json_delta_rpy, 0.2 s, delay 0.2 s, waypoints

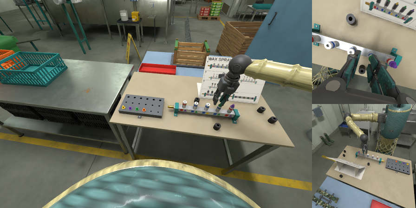R 662 -286 114, 0 1 -100, 0 -100 -1, 28. Base. Camera 127 9 619, 66 10 -74, 15 -99 0

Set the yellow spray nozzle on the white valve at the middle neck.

{"arm": {"position": {"x": -12.3, "y": 147.2, "z": -5.5}, "rotation": {"roll": -0.6, "pitch": 0.0, "yaw": 0.2}}, "base": {"forward": 0.1, "left": 0.0, "turn_left": 0.0}}
